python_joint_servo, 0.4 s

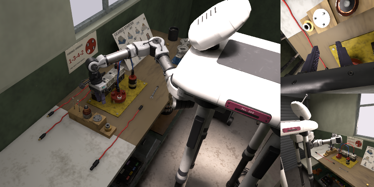R joints 49 99 -94 106 -69 87 -20, 678 53 159, -22 9 -97, 94 -25 -24, 38. Torso joints 668. Base. Camera 30 824 1145, 34 -65 -68, -87 -49 4
arm.servo_j([0.853, 1.724, -1.647, 1.854, -1.207, 1.511, -0.346])
arm.gripper.move(0.038)
torso.move(0.668)
base.move(0.000, 0.000, 0.000)

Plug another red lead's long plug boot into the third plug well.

arm.servo_j([0.854, 1.622, -1.602, 2.070, -1.268, 1.278, -0.224])
